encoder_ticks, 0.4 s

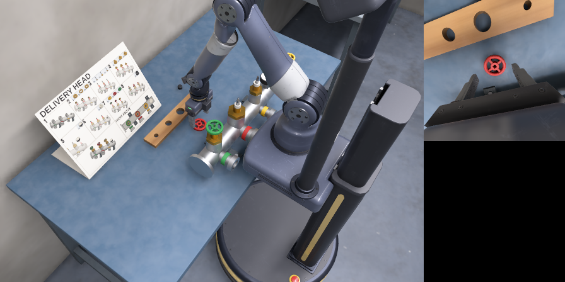R joints -9 49 107 1 24 7, 422 61 854, 0 1 -100, 2 -100 -1, 78. Torso joints 578. Base. Camera -166 812 2026, 33 -48 -81, -81 -59 2
1941,2603,3263,2057,2325,2133,78,578,0,0,2048

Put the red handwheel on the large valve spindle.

1941,2618,3259,2057,2313,2134,78,578,0,0,2048
